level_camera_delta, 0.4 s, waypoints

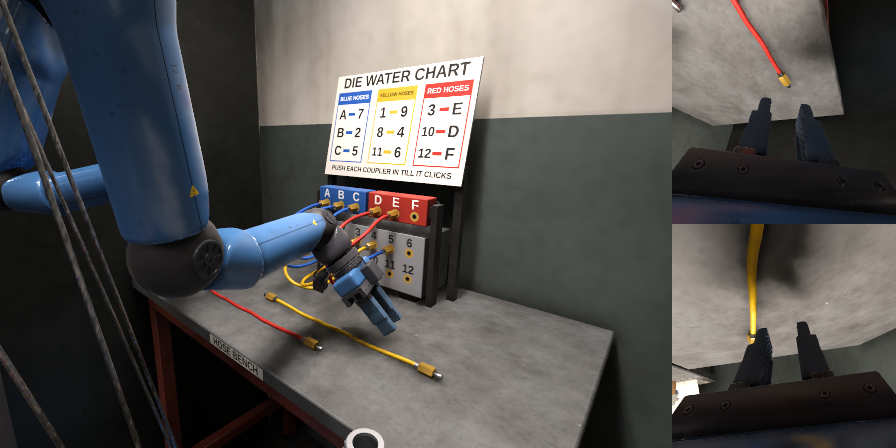R 104 330 624, 62 76 -20, 38 -7 92, 30. L -331 239 804, -11 84 54, -97 2 -23, 30. Base. Camera 384, 0 22 97, 100 -1 0

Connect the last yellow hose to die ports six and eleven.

R487500482489515496500 L466517489499488501500 B500500500
